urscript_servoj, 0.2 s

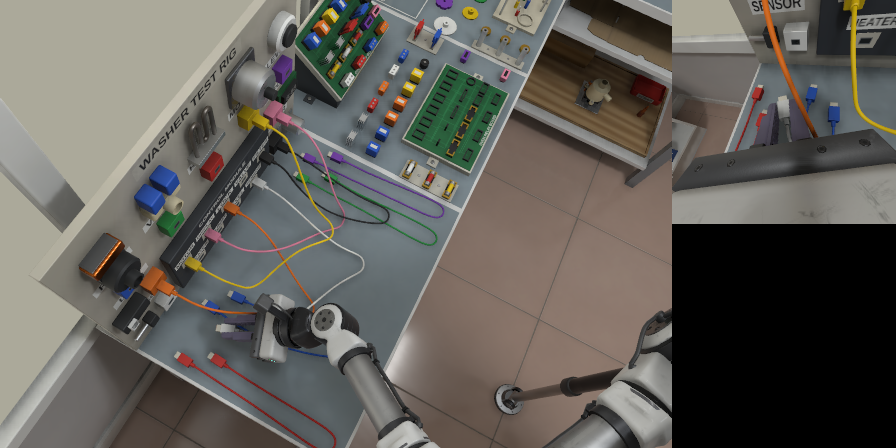R joints -84 85 117 101 -15 -50 85, 767 381 70, 65 49 -57, 60 -80 0, 16. Torso joints 683. Camera 544 465 1095, 21 -34 -92, -72 -69 9
servoj([-1.4689, 1.4907, 2.0437, 1.7679, -0.2573, -0.8743, 1.4776])
rq_move(218)
set_torso([0.683])

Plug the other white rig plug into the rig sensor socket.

servoj([-1.4722, 1.5457, 2.0586, 1.7195, -0.2894, -0.6659, 1.5583])
rq_move(255)
